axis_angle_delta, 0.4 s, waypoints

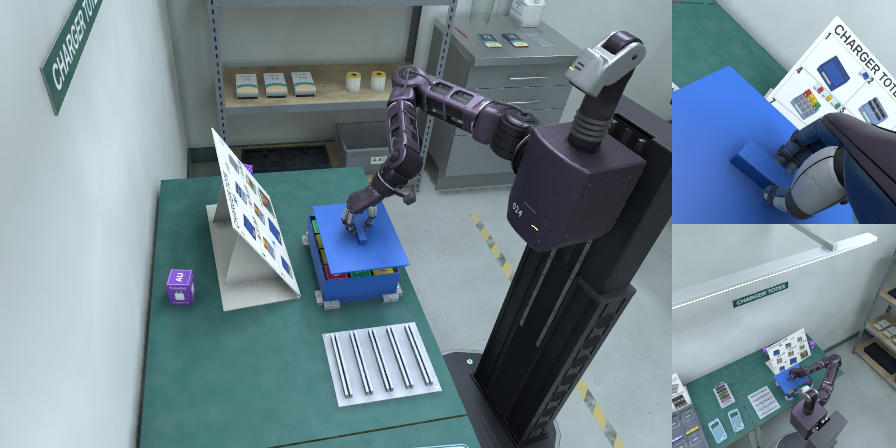R 406 -219 168, 0 1 -100, 99 -14 0, 15, tips 12 26 104, 19 53 105, 5 53 105, -8 36 47, -18 35 43. Base. Camera 835 646 998, -30 -70 -65, -94 34 6

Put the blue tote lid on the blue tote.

position: 0.1 0.0 0.0; rotation: -0.36 0.91 -0.21 0.1; gripper: 0.0; thumb: 0.1 1.9 -0.7; index: -0.1 -1.0 -0.3; middle: 0.0 -0.9 -0.4; ring: 0.0 0.0 0.0; little: 0.0 0.0 0.0
base: -1.1 0.8 -7.3
